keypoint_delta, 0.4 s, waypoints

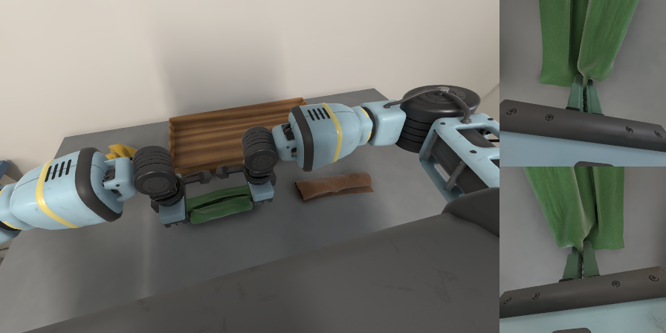R 18 487 266, -1 100 0, -25 0 97, 4. L -177 487 212, 0 100 0, 25 0 -97, 3. Base. Head -14 52. Camera 500, 0 78 62, 100 0 0

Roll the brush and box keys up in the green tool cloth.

R500500500500500503502500495 L500500500501500495499500504 B500500500 E502499
